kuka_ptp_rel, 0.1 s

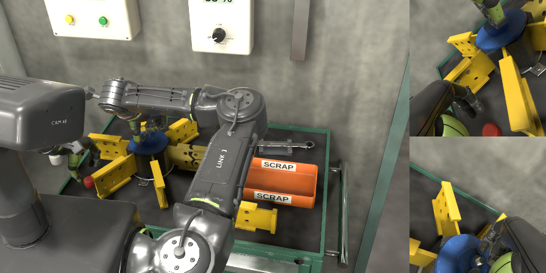R joints 102 13 -96 94 64 -90 98, 527 3 1066, 2 1 -100, 96 -28 1, 12, tips 18 28 107, 17 67 108, 7 43 74, -10 40 66, -21 39 59. L joints 96 54 -98 131 56 -70 70, 433 149 1016, 1 0 -100, -97 24 -1, 42, tips 15 -18 124, 24 -76 125, 6 -75 125, -10 -40 66, -22 -39 59. Torso joints 457. Base. Camera -324 -349 1762, 77 18 -62, 18 -98 -6

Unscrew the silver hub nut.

R: PTP_REL {A1 0.49, A2 -3.90, A3 -1.11, A4 -5.74, A5 3.70, A6 -4.67, A7 8.19}
L: PTP_REL {A1 -0.03, A2 -0.01, A3 -0.02, A4 0.01, A5 -0.05, A6 0.01, A7 0.03}
L: GRIP(42.2)
